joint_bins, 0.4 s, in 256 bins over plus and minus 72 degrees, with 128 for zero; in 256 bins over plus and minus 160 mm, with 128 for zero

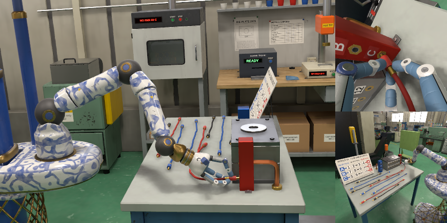R joints -13 62 -38 102 -26 -46 -134, 714 -138 879, 85 -6 -52, -52 2 -86, 10, tips 0 -18 143, 8 5 143, -10 5 143. Torso joints 560. Base. Camera 603 -1600 1525, -6 96 -26, 100 4 -6

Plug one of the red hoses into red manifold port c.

129 129 129 124 127 131 130 21 128 131 127 125 126 126 131 127 125 128 128 128 128
